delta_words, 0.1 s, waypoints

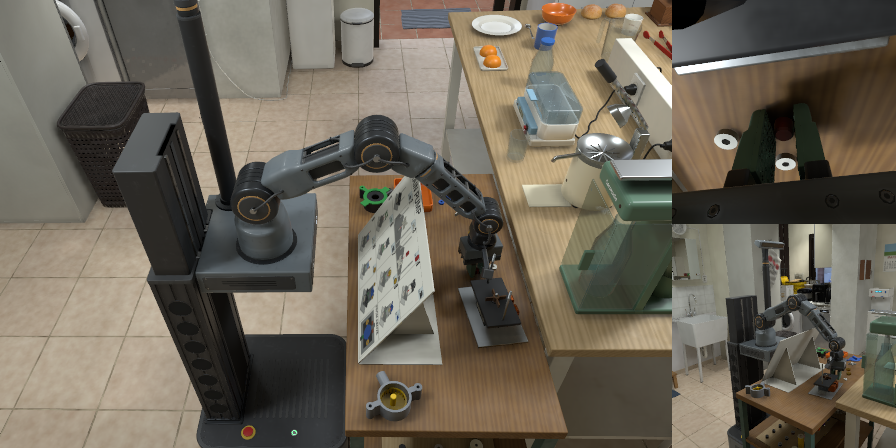R 329 1071 943, 1 100 0, -99 1 -14, 19. Base. Camera 1964, -3 69 73, 100 4 0

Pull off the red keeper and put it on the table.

R right 0 tipaway 0 open 8
